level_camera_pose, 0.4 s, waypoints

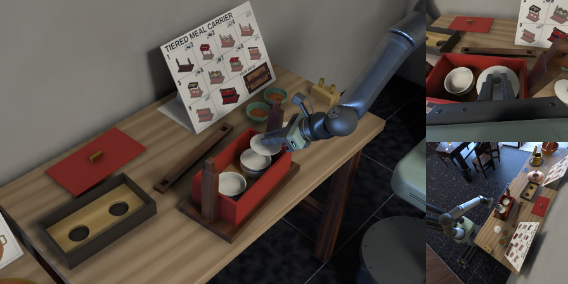R 159 903 1013, -72 59 36, 44 0 90, 15. Base. Camera 1849, 1 67 74, 100 -1 0
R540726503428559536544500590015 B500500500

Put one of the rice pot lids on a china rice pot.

R534729506427559536544500590000
